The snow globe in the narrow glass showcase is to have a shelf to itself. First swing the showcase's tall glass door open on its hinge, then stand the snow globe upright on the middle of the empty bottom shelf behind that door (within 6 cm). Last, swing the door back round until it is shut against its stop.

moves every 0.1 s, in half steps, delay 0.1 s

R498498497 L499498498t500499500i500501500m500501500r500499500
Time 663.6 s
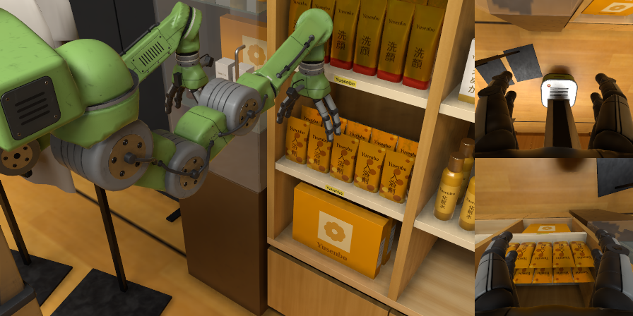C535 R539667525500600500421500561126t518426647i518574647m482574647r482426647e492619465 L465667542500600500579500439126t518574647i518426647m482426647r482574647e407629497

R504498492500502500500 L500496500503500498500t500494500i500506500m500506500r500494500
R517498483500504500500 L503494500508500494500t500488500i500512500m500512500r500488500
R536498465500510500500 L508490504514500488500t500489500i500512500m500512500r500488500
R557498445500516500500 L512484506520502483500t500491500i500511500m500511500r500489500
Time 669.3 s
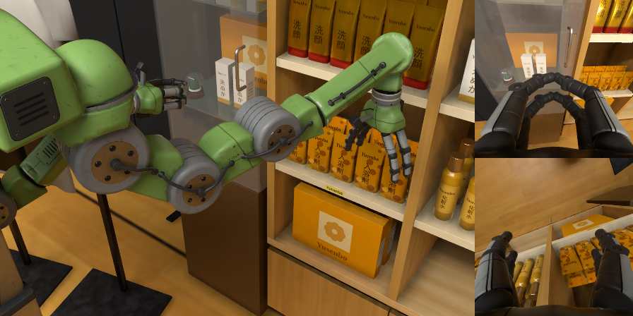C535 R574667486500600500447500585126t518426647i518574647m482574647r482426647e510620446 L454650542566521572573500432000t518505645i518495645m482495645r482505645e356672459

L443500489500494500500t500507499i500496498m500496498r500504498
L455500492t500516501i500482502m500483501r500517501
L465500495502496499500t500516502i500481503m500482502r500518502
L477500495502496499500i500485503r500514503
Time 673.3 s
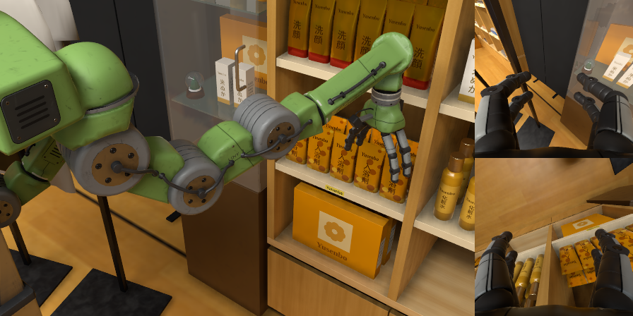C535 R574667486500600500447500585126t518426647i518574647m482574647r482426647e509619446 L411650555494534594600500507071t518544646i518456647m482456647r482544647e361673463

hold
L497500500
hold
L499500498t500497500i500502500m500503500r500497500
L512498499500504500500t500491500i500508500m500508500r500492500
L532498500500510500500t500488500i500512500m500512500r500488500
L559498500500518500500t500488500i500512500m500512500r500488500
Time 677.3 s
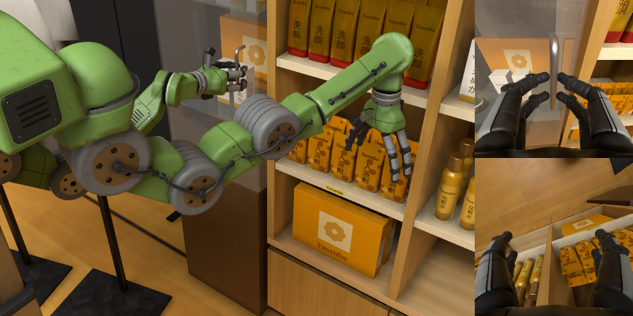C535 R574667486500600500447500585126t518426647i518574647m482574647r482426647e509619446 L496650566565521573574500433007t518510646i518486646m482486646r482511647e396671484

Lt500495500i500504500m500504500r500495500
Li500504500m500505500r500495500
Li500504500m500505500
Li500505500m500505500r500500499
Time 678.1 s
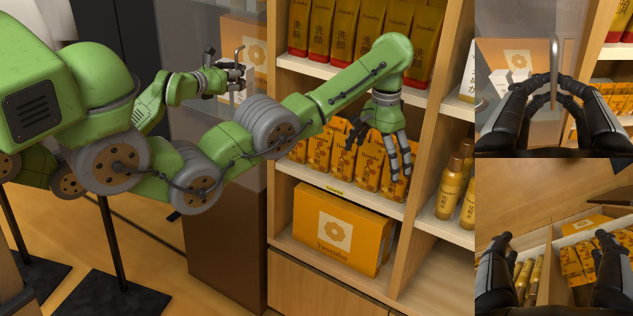C535 R574667486500600500447500585126t518426647i518574647m482574647r482426647e509619446 L496650566565521573574500433000t518505647i518493647m482494646r482504646e396671484

L496498498
L490498493m500502499r500496499
L480498485r500497499
L464498469502502499500r500497498
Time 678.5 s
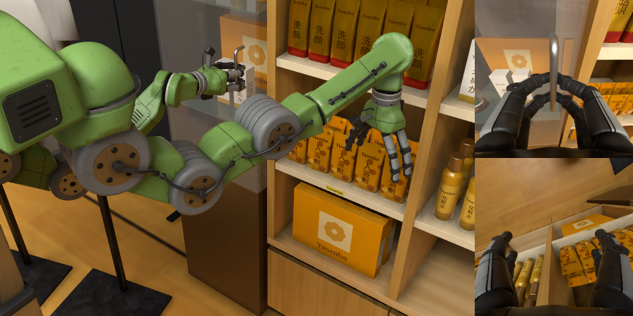C535 R574667486500600500447500585126t518426647i518574647m482574647r482426647e509619446 L495650565565521573574500433000t518504646i518492646m482493646r482504647e395671483

L447498456502504499500m500501499
L430498446500504500500i500504498r500497498
L420498442m500499499r500499499
L414498444500502500500
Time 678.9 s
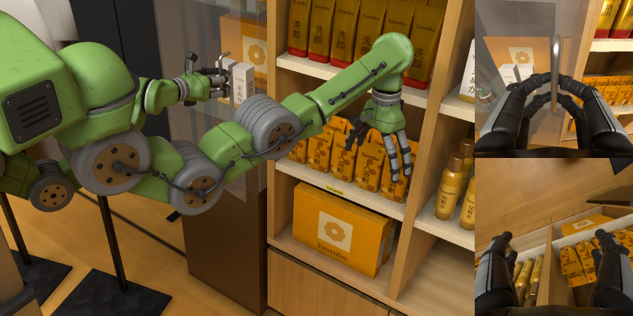C535 R574666486500600500447500585126t518426647i518574647m482574647r482426647e509619446 L482650554567521571573500431000t518504646i518492646m482492646r482504646e382675475

L410500449r500499499
L407500455
L406500461500498500500t500498499
L412498469500496500500r500498499
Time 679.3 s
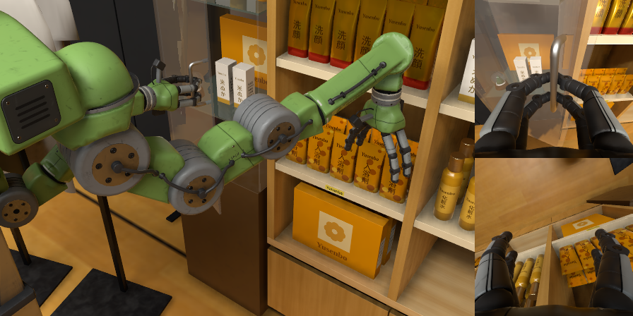C535 R574667486500600500447500585126t518426647i518574647m482574647r482426647e509619446 L463650545567521571572500431000t518504646i518492646m482491645r482505646e364676464

L419498476500494500500
L431500482500494500500t500503499i500500499m500498500r500503500
L442500487500494500500t500511500i500492500m500490501r500512501
L455500492t500516500i500487500m500485501r500518501
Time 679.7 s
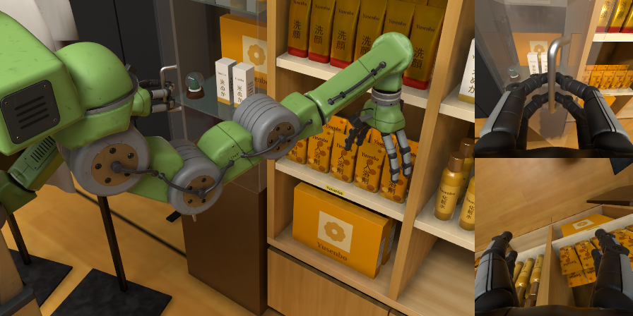C535 R573667486500600500447500585126t518426647i518574647m482574647r482426647e509619446 L448650541565521573575500434001t518508646i518491646m482489645r482508646e352674456

L467500494500496500500t500514501i500488501
L477500495500496500500t500510501m500493501
L483500493500494500500t500503500r500503500
L481500479500490500500m500501500
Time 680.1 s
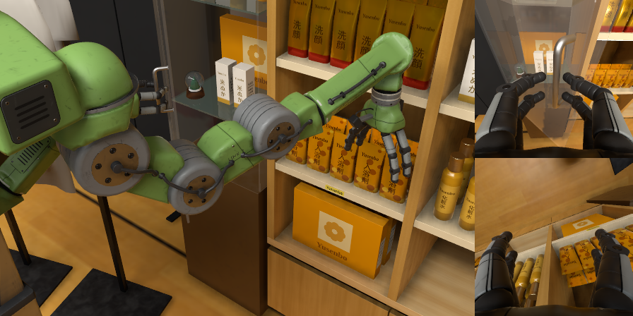C535 R574667486500600500447500585126t518426647i518574647m482574647r482426647e509619446 L443650540563521575577500436027t518522647i518479646m482477647r482523646e348673452

L477502465500484500500t500499500m500501500r500499500
L483500451500478500500
L498500445500474500500m500501500
L531498446502470499500
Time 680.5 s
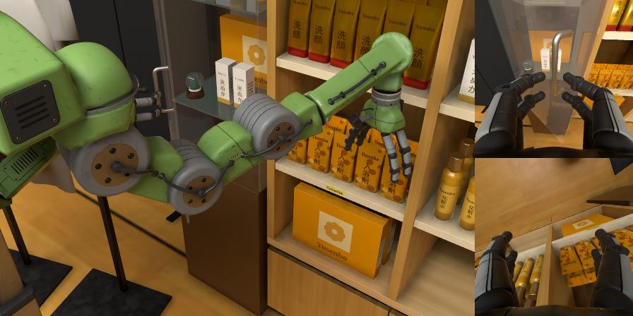C535 R573666486500600500447500585126t518426647i518574647m482574647r482426647e509619446 L440650531552521583585500447027t518521647i518479647m482478647r482522646e342672459

L565498449502468499500m500501500r500499500
L591496453500468500500
L602498457498468501500
L595496475499470498500
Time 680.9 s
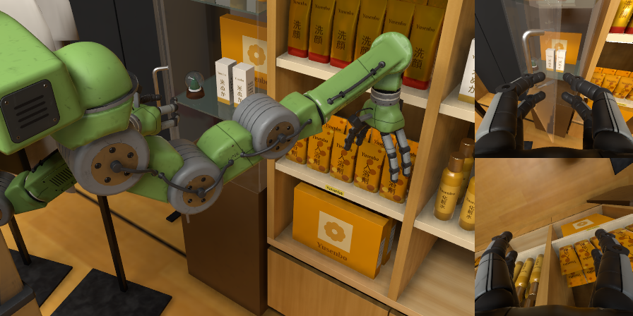C535 R574667487500600500447500585126t518426647i518574647m482574647r482426647e509619446 L456650522531521593595501468027t518521647i518479647m482479647r482521646e369675467

L578496499499472498500
L554496538500474500500
L534498569498476501500
L518500588497480500500
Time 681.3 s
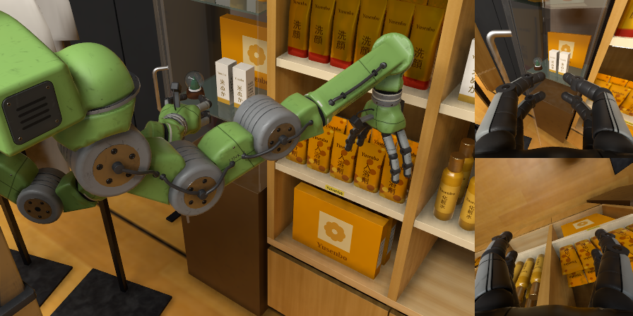C535 R574667486500600501447500585126t518426647i518574647m482574647r482426647e509619446 L469650528511520597599501488027t518521647i518479647m482479647r482521646e393671467

L503500588499482498500t500503500i500497500m500497500r500503500
L487500568500486500500t500508500i500491500m500492500r500509500
L472500540500490500500t500513500i500486500m500486500r500514500
L450500513497494500500t500516500i500482500m500483500r500517500
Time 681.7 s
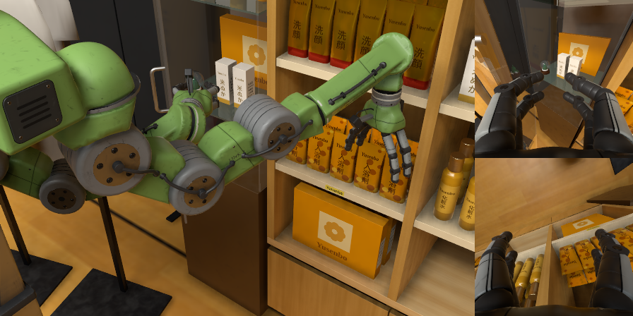C535 R574667486500600500447500585126t518426647i518574647m482574647r482426647e509619446 L468650542500521598600500500041t518529647i518472647m482472647r482528647e398670471

L433498496t500515500i500484500m500484500r500516500
L420498491496498501500i500490500m500488500
L409498493494498499500m500494500
L400500500494496499500r500502500
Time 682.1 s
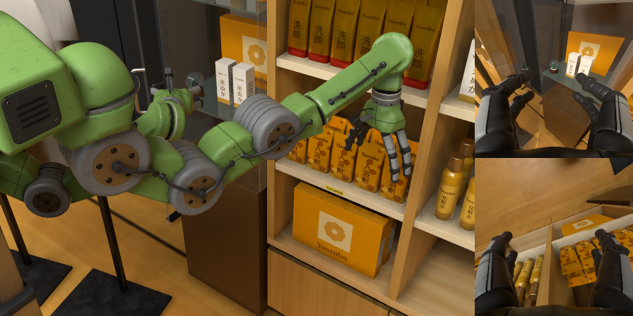C535 R574666486500600500447500585126t518426647i518574647m482574647r482426647e509619446 L452650541499524597600500501070t518543647i518457647m482457647r482543647e386672470

L397500507494494499500
L399498513493494500500
L403498519494496502500
L413498522496496501500
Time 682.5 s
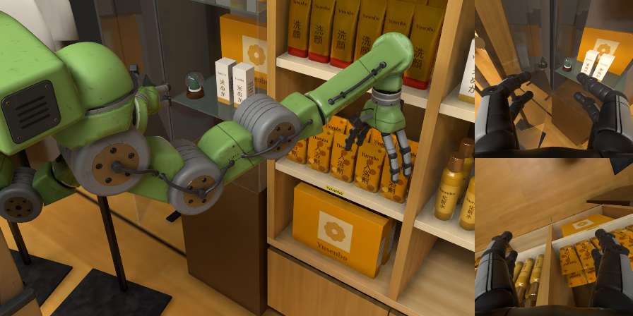C535 R574667486500600500447500585126t518426647i518574647m482574647r482426647e509619446 L432650544497529596600500503071t518544647i518457647m482456647r482544647e371673468

L424498524496496501500
L438498527496496501500
L447500525497496500500
L457500523497496500500
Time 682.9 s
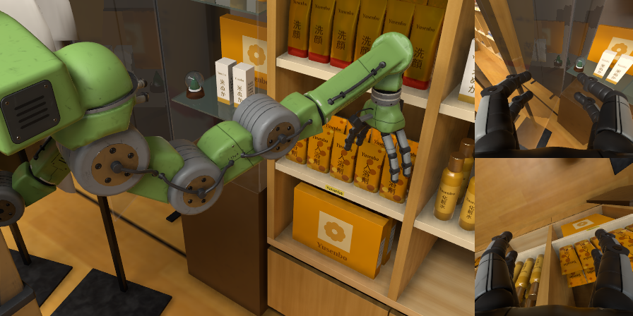C535 R574667486500600500447500585126t518426647i518574647m482574647r482426647e509619446 L418650549495532595600500505071t518544647i518457647m482456647r482544647e363673465

L465498523497498500500
L471498521497498500500
L475498517
L482500513
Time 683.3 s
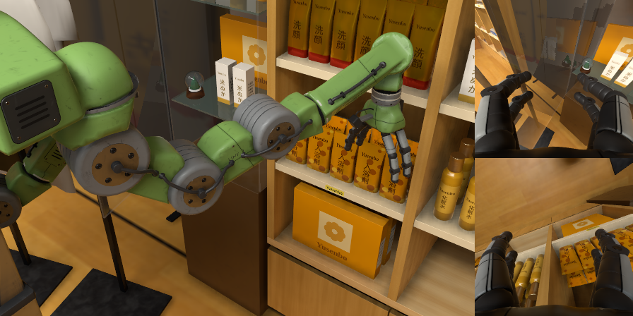C535 R574667486500600500447500585126t518426647i518574647m482574647r482426647e509619446 L412650554494534594600500507071t518544647i518457647m482456647r482544647e362673463

L489500508
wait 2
L497498500
hold
L498498501t500498500i500501500m500502500r500498500
L507500510t500496500i500506500m500506500r500494500
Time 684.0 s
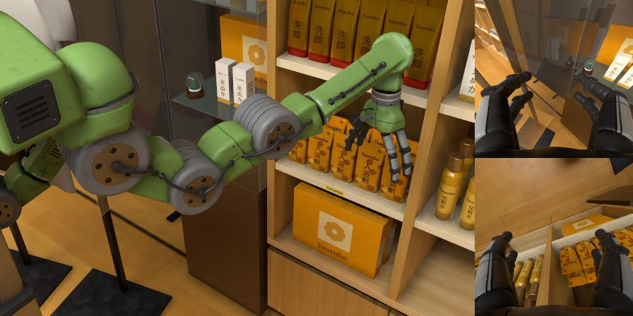C535 R574667486500600500447500585126t518426647i518574647m482574647r482426647e509619446 L411650555494533594600500507071t518544647i518457647m482456647r482544647e362673463

L519500523500498500500t500498500i500501500m500502500r500498500
L538500544503498500500
L554500560504498499500t500501500
L564500570506498501500i500499500
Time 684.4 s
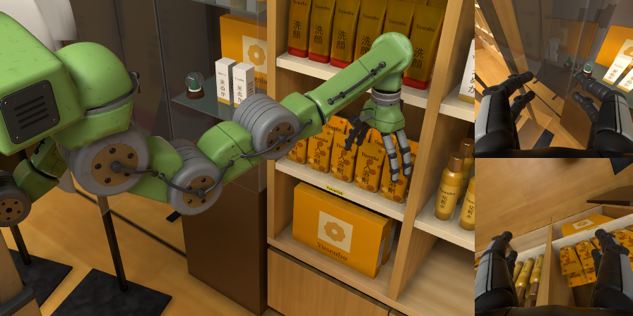C535 R573666486500600500447500585126t518426647i518574647m482574647r482426647e509619446 L417650562492532594600500508067t518541647i518458647m482459647r482541647e371674469

L567500575506498501500
L569498576506498501500
L567498575506498498500
L567500575506498498500
